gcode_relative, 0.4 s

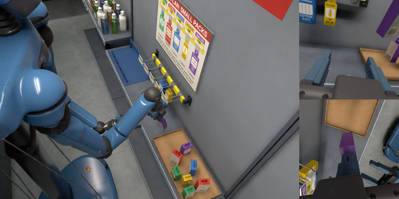R 527 -79 1028, 25 8 -96, -86 -43 -26, 2. L 452 40 883, 99 -11 0, -11 -99 0, 70. Base. Camera 177 -697 1988, 28 59 -76, 93 -38 4

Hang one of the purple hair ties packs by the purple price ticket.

T1 G91 G1 X-4.6 Y35.3 Z-27.8 A1.3 B4.9 C-7.7 S0.0
